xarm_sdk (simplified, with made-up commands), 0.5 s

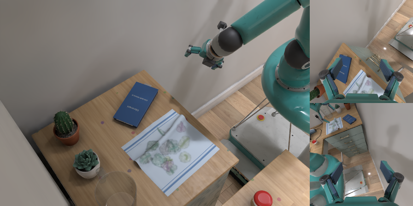R 424 -13 269, 5 76 -64, 96 -22 -19, 96. L 277 469 195, 53 -10 -84, -73 -57 -39, 96. Camera -254 1082 1012, 47 -36 -80, -62 -78 -1
right.set_servo_cartesian([424.0, -12.8, 269.3, -163.6, -47.9, 64.6])
right.set_gripper_position(850)
left.set_servo_cartesian([277.4, 468.7, 195.0, -155.3, -21.8, -61.6])
left.set_gripper_position(850)

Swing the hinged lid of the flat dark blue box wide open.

right.set_servo_cartesian([424.0, -12.6, 269.3, -163.6, -47.9, 64.6])
left.set_servo_cartesian([300.2, 501.4, 122.5, -151.1, 10.5, -83.6])
left.set_gripper_position(517)
